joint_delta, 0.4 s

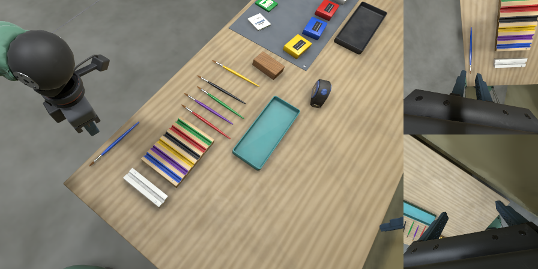R joints 55 -3 -42 74 35 -116 47, 864 142 246, 0 0 -100, 0 -100 0, 110. L joints -44 56 29 141 59 -96 57, 355 501 148, 0 0 -100, 49 -87 -1, 22. Torso joints 856. Camera 548 190 679, 9 43 -90, 99 -14 3

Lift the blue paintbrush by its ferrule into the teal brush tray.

R500500500498500501500500 L500445412482400539586500
